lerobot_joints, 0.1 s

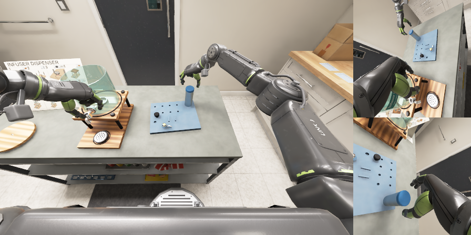R joints 85 17 -80 47 98 -58 -46, 676 -78 187, 16 -6 -99, 40 92 1, 74, tips 15 2 124, 24 91 125, 6 92 125, -10 40 66, -21 39 60. L joints 49 87 -28 130 95 -70 -5, 374 302 290, 11 13 -98, -71 71 1, 26, tips 15 -18 124, 15 -75 125, 6 -44 75, -10 -40 66, -22 -39 59. Torso joints 460. Base. Head 0 52. Camera 99 2 602, 62 0 -78, 0 -100 0
{"right_j1.pos": 84.6, "right_j2.pos": 16.9, "right_j3.pos": -79.7, "right_j4.pos": 46.5, "right_j5.pos": 98.1, "right_j6.pos": -58.1, "right_j7.pos": -45.7, "right_grip.pos": 77, "right_thumb_x.pos": 14.5, "right_thumb_y.pos": 2.4, "right_thumb_z.pos": 124.1, "right_index_x.pos": 24.0, "right_index_y.pos": 90.8, "right_index_z.pos": 125.2, "right_middle_x.pos": 6.0, "right_middle_y.pos": 91.6, "right_middle_z.pos": 124.9, "right_ring_x.pos": -9.7, "right_ring_y.pos": 40.0, "right_ring_z.pos": 65.7, "right_little_x.pos": -21.5, "right_little_y.pos": 39.0, "right_little_z.pos": 59.9, "left_j1.pos": 49.5, "left_j2.pos": 87.4, "left_j3.pos": -28.2, "left_j4.pos": 129.7, "left_j5.pos": 95.2, "left_j6.pos": -70.5, "left_j7.pos": -5.0, "left_grip.pos": 27, "left_thumb_x.pos": 15.1, "left_thumb_y.pos": -18.1, "left_thumb_z.pos": 124.3, "left_index_x.pos": 15.3, "left_index_y.pos": -74.8, "left_index_z.pos": 125.2, "left_middle_x.pos": 6.1, "left_middle_y.pos": -43.6, "left_middle_z.pos": 74.6, "left_ring_x.pos": -10.1, "left_ring_y.pos": -40.1, "left_ring_z.pos": 65.7, "left_little_x.pos": -21.6, "left_little_y.pos": -39.1, "left_little_z.pos": 59.2, "t1.pos": 459.8, "forward.pos": 0.0, "left.pos": 0.0, "turn_left.pos": 0.0, "pan.pos": 0.0, "tilt.pos": 51.5}

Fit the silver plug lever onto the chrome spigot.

{"right_j1.pos": 82.8, "right_j2.pos": 16.8, "right_j3.pos": -79.6, "right_j4.pos": 46.4, "right_j5.pos": 97.4, "right_j6.pos": -56.6, "right_j7.pos": -46.2, "right_grip.pos": 77, "right_thumb_x.pos": 14.7, "right_thumb_y.pos": 2.3, "right_thumb_z.pos": 123.8, "right_index_x.pos": 23.9, "right_index_y.pos": 90.8, "right_index_z.pos": 125.1, "right_middle_x.pos": 5.9, "right_middle_y.pos": 91.8, "right_middle_z.pos": 125.0, "right_ring_x.pos": -9.8, "right_ring_y.pos": 40.0, "right_ring_z.pos": 65.0, "right_little_x.pos": -21.3, "right_little_y.pos": 39.0, "right_little_z.pos": 59.9, "left_j1.pos": 49.5, "left_j2.pos": 87.3, "left_j3.pos": -28.2, "left_j4.pos": 129.7, "left_j5.pos": 95.2, "left_j6.pos": -70.5, "left_j7.pos": -5.0, "left_grip.pos": 27, "left_thumb_x.pos": 15.2, "left_thumb_y.pos": -18.7, "left_thumb_z.pos": 124.4, "left_index_x.pos": 15.3, "left_index_y.pos": -75.0, "left_index_z.pos": 125.2, "left_middle_x.pos": 6.1, "left_middle_y.pos": -43.6, "left_middle_z.pos": 74.7, "left_ring_x.pos": -10.1, "left_ring_y.pos": -40.0, "left_ring_z.pos": 65.8, "left_little_x.pos": -21.0, "left_little_y.pos": -39.1, "left_little_z.pos": 59.3, "t1.pos": 459.8, "forward.pos": 0.0, "left.pos": 0.0, "turn_left.pos": 0.0, "pan.pos": 0.0, "tilt.pos": 51.5}
